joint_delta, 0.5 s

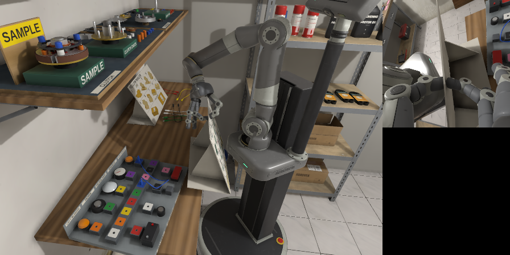R joints 53 -5 -4 128 -17 118 -59, 254 -104 1148, 1 70 -71, 73 -49 -48, 0, tips 0 -13 157, 30 101 174, 0 9 160, -30 94 176. Torso joints 754. Base. Camera 728 691 1714, -36 -75 -56, -91 42 2

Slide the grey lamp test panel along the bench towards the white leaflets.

R524547463446449533443501t500508495i500494502m500484490r500500500
